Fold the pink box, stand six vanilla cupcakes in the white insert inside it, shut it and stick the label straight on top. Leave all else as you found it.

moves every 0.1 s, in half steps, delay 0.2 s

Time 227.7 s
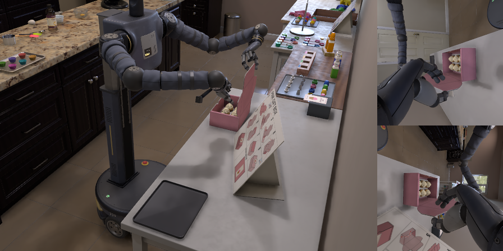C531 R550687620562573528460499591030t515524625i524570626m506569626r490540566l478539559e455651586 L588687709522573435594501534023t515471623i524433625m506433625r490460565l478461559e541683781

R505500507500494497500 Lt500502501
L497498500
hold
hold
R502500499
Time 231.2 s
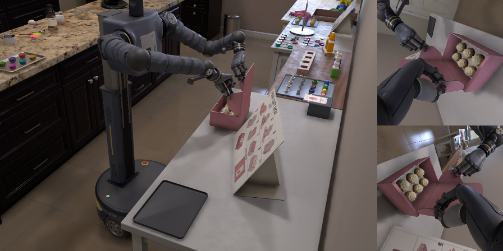C531 R552695642554583484528500596000t517541623i523554624m506555624r490543557l478542552e456632588 L574695692548583471551501586000t517458623i522446624m506446624r490458557l478459552e534690787

R507502517503520508500t501519492i498490496m500492496e524450534 L490500483504480509500
R504502509502510503500t501522490i498488495m500491496 L496500491502490503500i497513494r500500499
Rt500520491i498488495m499492497r500500499 L498502497
Rt500521490i498487494m499492496
Rt501523489i498486493m499491495
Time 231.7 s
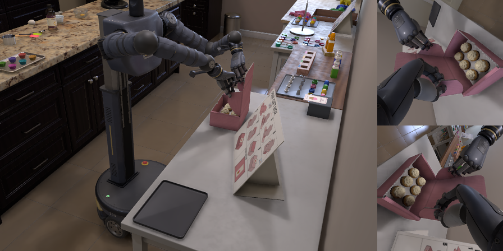C531 R553695647545586478543500590000t517542623i522554624m507554624r490543556l478542551e463618596 L572695689547586481537500593000t517458623i523445624m505447623r490457556l478458551e536691782

Rt501524489i498485493m499490495 Lt499477489i498514494m500509496
hold
R497504500498500497500 L497502500500500500500
R486512505494498492500 L494506502498498497500
R477520509495494489500 L489508505498498494500
R473524514495492489500 L487506506498498494500
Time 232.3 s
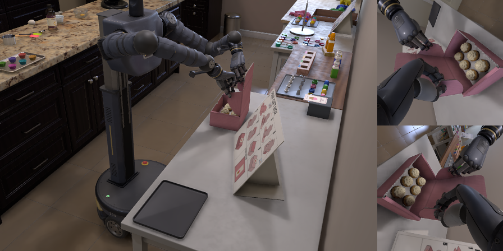C531 R553695646546586478543500590000t517542623i523554624m506554624r490543556l478542551e462617596 L572695689547586481537500593000t517458623i523445624m506447624r490457556l478458551e536691782

R472526513496494488500 L489506505498498494500
R467538512493494483500 L485508506496496491500
R458556513490496475500m500492497 L475514510495494486500
R458568513488496469500 L467526516493496480500
R464572508487494465500e444658473 L458544520490500473500
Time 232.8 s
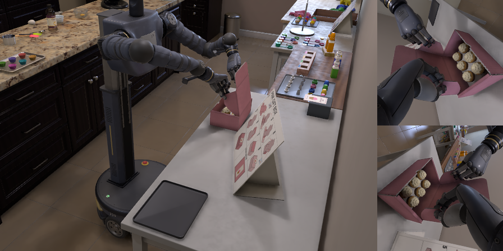C531 R546701649560576475538501593000t517542623i523554624m505553623r490543556l478542551e455636587 L568698690555581480534500594000t517459623i523446624m506447624r490457556l478458551e531694789

R473570504487492465500e440644489 L457558523487504468500
R481564501487494465500e441632503 L463564521486508466500
R489548498489496474500e454594508 L474560516487508468500
R495528496i497484492m500493497 L484554509487506468500t501475488m499508496
L491538504490504475500
